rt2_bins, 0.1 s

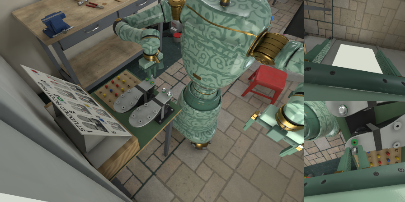R 396 -121 191, 0 0 -100, 100 -4 0, 17. L 407 412 307, 0 0 -100, 0 100 0, 110. Base. Camera 804 332 830, -38 -43 -82, -73 69 -2

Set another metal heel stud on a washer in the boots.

0 128 128 128 128 128 128 254 128 128 128 128 128 128 0 128 128 128
